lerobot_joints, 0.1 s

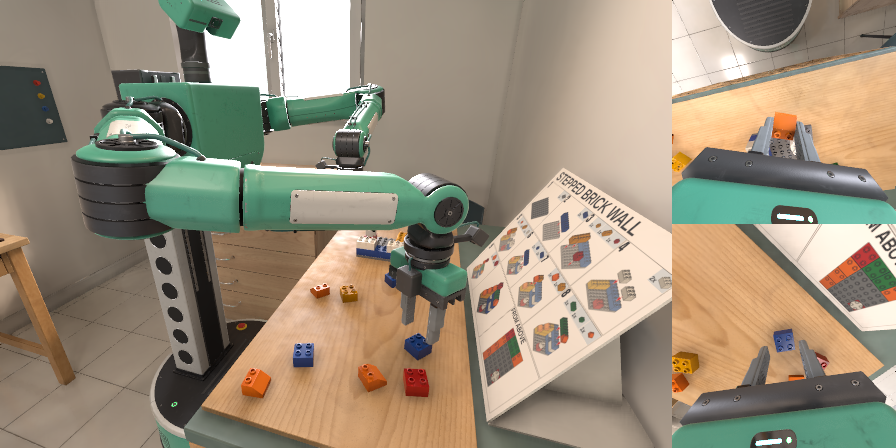R joints 85 46 -92 76 -92 84 -19, 693 -358 60, 0 0 -100, 76 -65 0, 44. L joints 98 22 -106 112 92 -75 66, 475 20 82, 0 0 -100, 40 92 0, 31. Torso joints 628. Base. Camera 690 -795 406, -28 89 -37, 96 30 -1
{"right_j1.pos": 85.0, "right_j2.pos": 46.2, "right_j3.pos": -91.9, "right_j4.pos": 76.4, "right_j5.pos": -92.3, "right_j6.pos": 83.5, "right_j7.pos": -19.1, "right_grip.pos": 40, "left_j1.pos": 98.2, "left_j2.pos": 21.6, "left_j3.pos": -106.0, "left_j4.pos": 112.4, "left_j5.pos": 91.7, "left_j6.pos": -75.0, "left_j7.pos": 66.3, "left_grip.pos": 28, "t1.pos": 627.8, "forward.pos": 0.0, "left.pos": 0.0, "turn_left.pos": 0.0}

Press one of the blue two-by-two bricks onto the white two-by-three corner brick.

{"right_j1.pos": 85.1, "right_j2.pos": 46.2, "right_j3.pos": -91.9, "right_j4.pos": 76.4, "right_j5.pos": -92.3, "right_j6.pos": 83.5, "right_j7.pos": -19.1, "right_grip.pos": 40, "left_j1.pos": 98.8, "left_j2.pos": 22.5, "left_j3.pos": -104.3, "left_j4.pos": 107.8, "left_j5.pos": 94.1, "left_j6.pos": -77.1, "left_j7.pos": 45.1, "left_grip.pos": 0, "t1.pos": 628.0, "forward.pos": -0.1, "left.pos": -0.1, "turn_left.pos": 0.0}
